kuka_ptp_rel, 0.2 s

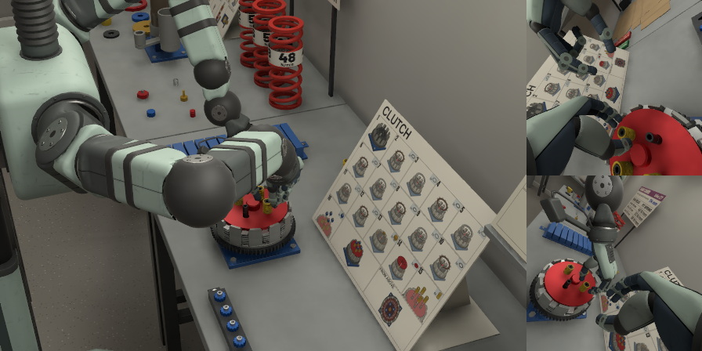R joints 129 65 44 129 28 -5 -75, 416 -157 192, -2 19 -98, 63 76 13, 29, tips 12 18 105, 20 60 106, 5 61 106, -8 34 55. L joints 127 -10 37 114 12 20 -21, 426 -72 116, 1 0 -100, -72 70 -1, 27, tips 12 -19 104, 20 -58 105, 5 -59 105, -8 -34 52. Torso joints 699. Base. Camera 7 -1276 1054, 27 78 -57, 94 -33 -1

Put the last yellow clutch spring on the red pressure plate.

R: PTP_REL {A1 -0.06, A2 -0.14, A3 0.03, A4 -0.08, A5 -0.05, A6 0.00, A7 0.06}
R: GRIP(29.5)
L: PTP_REL {A1 2.44, A2 1.48, A3 0.41, A4 0.12, A5 1.45, A6 -2.24, A7 2.40}
L: GRIP(29.1)
L: SET_thumb({thumb_x -0.9, thumb_y 1.7, thumb_z 0.0})
L: SET_index({index_x 0.0, index_y -1.9, index_z 0.0})
L: SET_middle({middle_x 0.0, middle_y -1.5, middle_z 0.0})
L: SET_ring({ring_x 0.0, ring_y -0.4, ring_z 1.3})
